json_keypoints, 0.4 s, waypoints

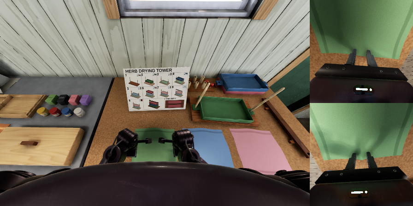R 256 -118 13, 0 0 -100, 100 0 0, 32. L 256 115 13, 1 0 -100, -100 1 -1, 31. Base. Head 0 54. Camera 124 0 663, 58 0 -81, 0 -100 0
{"right": {"points": [255.8, -118.1, 133.3, 229.8, -117.9, 13.3, 281.8, -117.9, 13.3]}, "left": {"points": [255.3, 115.1, 133.4, 230.7, 115.5, 13.3, 281.3, 115.1, 13.6]}, "base": [0.0, 0.0, 0.000], "head": [-0.001, 0.951]}

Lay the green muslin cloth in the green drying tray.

{"right": {"points": [255.8, -118.1, 131.9, 232.5, -117.8, 11.9, 278.8, -117.8, 11.9]}, "left": {"points": [255.8, 115.0, 133.0, 234.0, 115.2, 12.9, 278.7, 115.3, 13.1]}}
